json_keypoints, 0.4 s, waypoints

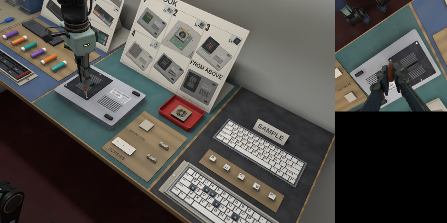R 465 -12 114, 0 0 -100, 29 96 0, 11. Base. Camera 21 -596 739, 59 35 -73, 59 -80 9
{"arm": {"points": [465.5, -12.3, 233.6, 460.5, -27.3, 113.6, 469.4, 2.7, 113.6]}, "base": [0.0, 0.0, 0.000]}

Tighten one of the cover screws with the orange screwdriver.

{"arm": {"points": [463.8, -13.3, 227.6, 451.5, -18.8, 107.6, 475.2, -8.2, 107.5]}, "base": [0.0, -0.1, 0.000]}
